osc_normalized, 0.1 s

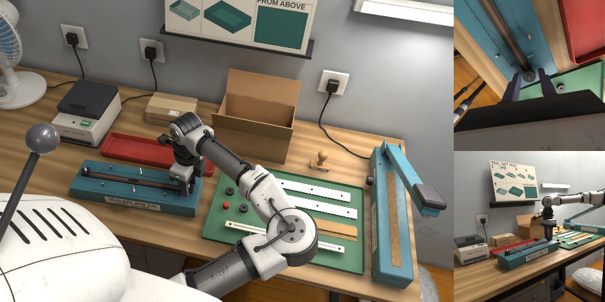R 672 10 77, -1 0 -100, 99 -16 -1, 36. Base. Camera 58 -219 945, 66 14 -74, 26 -97 5

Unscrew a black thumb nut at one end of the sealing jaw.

[0.000, 0.000, 0.000, 0.000, 0.000, 0.000, 0.66, 0.000, 0.000, 0.000]
